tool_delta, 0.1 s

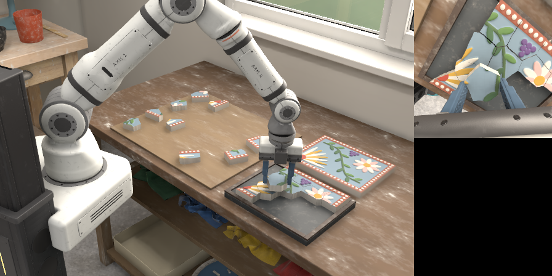R 197 794 1138, -1 100 1, 100 1 -9, 55. Base. Camera 873, 0 51 86, 100 -1 0

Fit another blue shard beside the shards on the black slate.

R474514508499499494489 B500500500
